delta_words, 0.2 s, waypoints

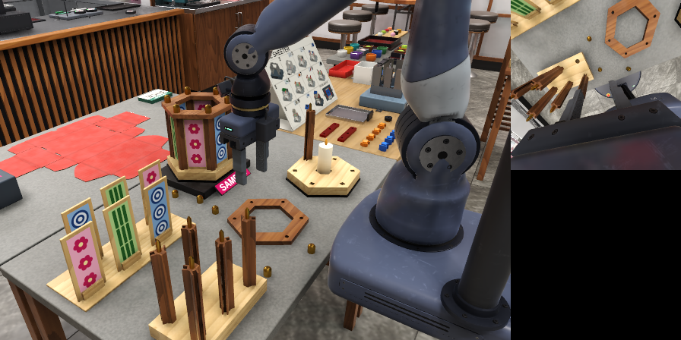R -10 375 657, 1 100 1, 63 -1 78, 50. Base. Camera 628, 0 49 87, 100 1 0

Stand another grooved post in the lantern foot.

R left 21 down 2 near 52 ccw 3 B500500500
